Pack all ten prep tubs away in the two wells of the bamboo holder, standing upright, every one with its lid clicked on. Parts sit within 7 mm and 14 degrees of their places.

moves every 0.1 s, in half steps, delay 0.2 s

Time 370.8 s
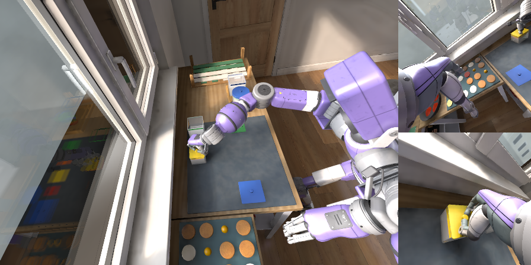C551 R470709389497600503415496552004t518533606i518559608m507545563r490543555e553653421 L555644281500600500600500505096t515512623i521394624m504394625r487393622e611642231

R500480500
R500486500
R500492500
hold
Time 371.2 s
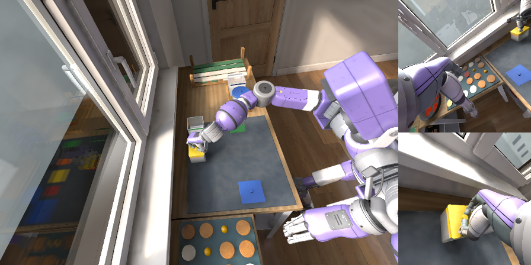C551 R469705389497600502415496552004t518533606i518559608m507545563r490543555e553651421 L555644281500600500600500505096t515512623i521394624m504394625r487393622e611642231

hold
hold
R500498502
R499496504
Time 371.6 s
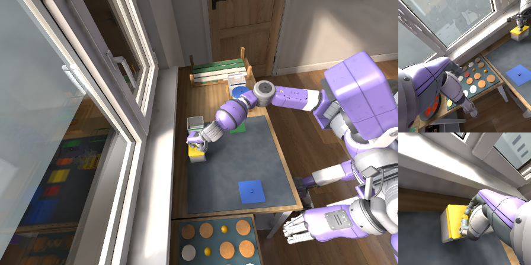C551 R469704389497600503415496552004t518533606i518559608m507545563r490543555e553651421 L555644281500600500600500505096t515512623i521394624m504394625r487393622e611642231

R500490512
R501484518
R498474530
R498464542500502500500
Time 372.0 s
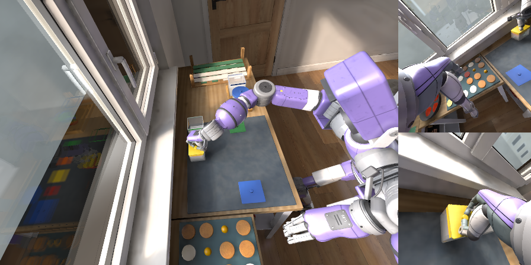C551 R469702391497600503415496552004t518533606i518559608m507545563r490543555e553650422 L555644281500600500600500505096t515512623i521394624m504394625r487393622e611642231

R497454557
R496448564
R496448573
R495450578
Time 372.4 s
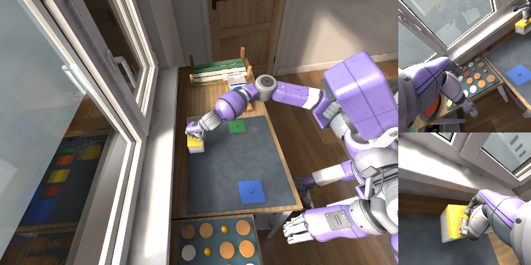C551 R469694402497600503415496553004t518533606i518559608m507545563r490543555e556646428 L555644281500600500600500505096t515512623i521394624m504394625r487393622e611642231

R497460583500502500500t501508496
R494466584
R495478582
R495488578
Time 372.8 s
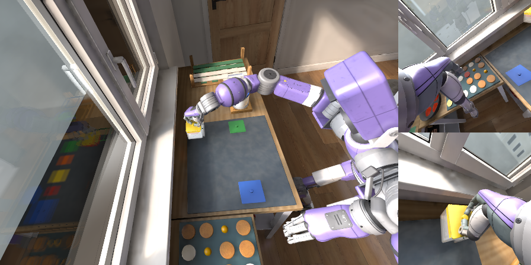C551 R468686417497600502416496553004t518533606i518559608m507545563r490543555e559644434 L555644281500600500600500505096t515512623i521394624m504394625r487393622e611642231

R498496567
R498502555
R499504536
R498506522
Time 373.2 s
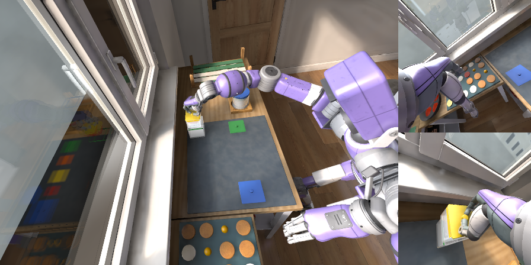C551 R467684432497600502416496553004t518533606i518559608m507545563r490543555e562644439 L555644281500600500600500505096t515512623i521394624m504394625r487393622e611642231

R500504512
R501502506500502500500
R500500502
hold
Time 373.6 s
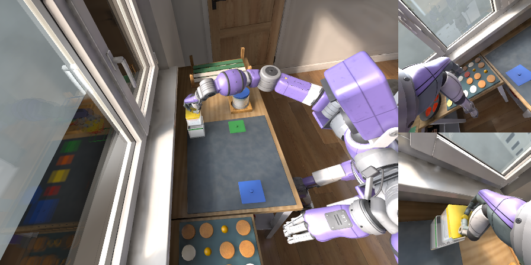C551 R467685437497600502416496554004t518533606i518559608m507545563r490543555e563645441 L555644281500600500600500505096t515512623i521394624m504394625r487393622e611642231

hold
hold
hold
R502504500500498500500
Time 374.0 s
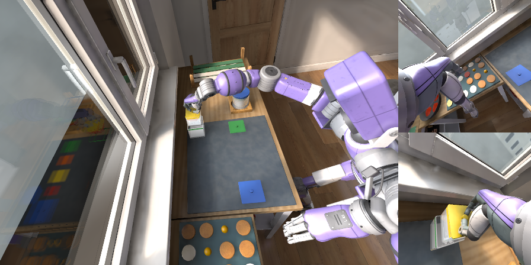C551 R467685437497600502416496554004t518533606i518559608m507545563r490543555e563645441 L555644281500600500600500505096t515512623i521394624m504394625r487393622e611642231

R502508498500496500500
R502512498
R500512498500498500500
R500514500
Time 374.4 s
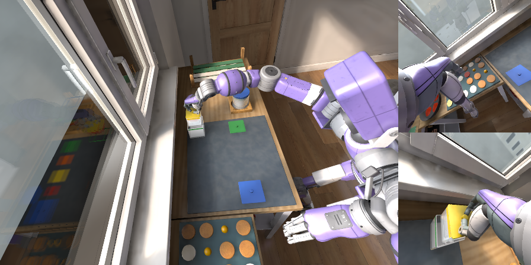C551 R467687437497600502415496553004t518533606i518559608m507545563r490543555e563646442 L555644281500600500600500505096t515512623i521394624m504394625r487393622e611642231

R500518500
R502524500
R502530500
R500538500
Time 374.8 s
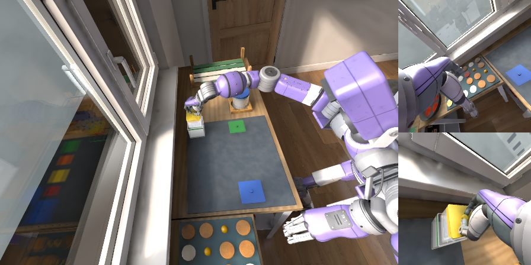C551 R467691437497600502415496552004t518533606i518559608m507545563r490543555e563648442 L555644281500600500600500505096t515512623i521394624m504394625r487393622e611642231

R500544500e501512504
R500550500e498514502
R500548500
R500546500
